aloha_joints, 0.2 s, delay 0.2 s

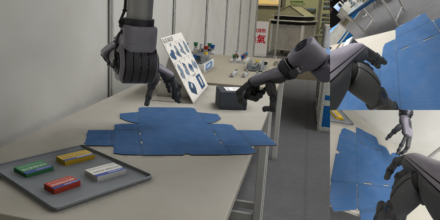R joints -50 23 119 -117 36 113, 173 -155 936, 12 13 -99, 66 73 17, 28, tips 16 17 108, 24 76 109, 5 44 74, -11 40 66, -27 37 60. L joints -4 2 97 -140 86 100, 362 71 927, 1 -3 -100, -18 98 -4, 95, tips 15 8 124, 25 -101 126, 5 -102 125, -16 -102 122, -39 -99 104. Torso joints 616. Base. Camera -978 471 1242, 93 -28 -24, -28 -96 3
[-0.062, 0.033, 1.688, -2.441, 1.496, 1.747, 0.99, 0.015, 0.008, 0.124, 0.025, -0.101, 0.126, 0.005, -0.102, 0.125, -0.016, -0.102, 0.122, -0.039, -0.099, 0.104, -0.879, 0.406, 2.081, -2.045, 0.629, 1.966, 0.29, 0.016, 0.017, 0.108, 0.024, 0.076, 0.109, 0.005, 0.044, 0.074, -0.011, 0.040, 0.066, -0.027, 0.037, 0.060, 0.616, 0.000, 0.000, 0.000]

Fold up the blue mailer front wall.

[0.079, 0.239, 1.353, -2.104, 1.392, 1.561, 0.98, 0.015, 0.008, 0.124, 0.026, -0.102, 0.126, 0.005, -0.102, 0.125, -0.016, -0.102, 0.122, -0.039, -0.099, 0.104, -0.760, 0.212, 1.766, -1.907, 0.659, 1.573, 0.29, 0.016, 0.016, 0.108, 0.023, 0.076, 0.109, 0.005, 0.044, 0.074, -0.011, 0.040, 0.066, -0.027, 0.037, 0.060, 0.616, 0.000, 0.000, 0.000]
